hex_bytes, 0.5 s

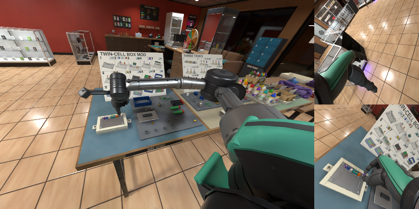R -158 344 395, -1 100 3, -34 -4 94, 0, tips 15 37 123, 16 57 125, 7 44 68, -10 41 61, -22 40 55. L -544 104 -3, 0 100 0, 95 0 -31, 96, tips 15 12 123, 21 -106 124, 4 -106 125, -13 -107 122, -28 -104 102. Base. Head -40 30. Camera 401, 5 58 81, 100 -9 0

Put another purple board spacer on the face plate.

800806849800800800FFF800800800800800800800800800800800800800800800800800800800800800000800800800800800800800800800800800800800800800800800800800800
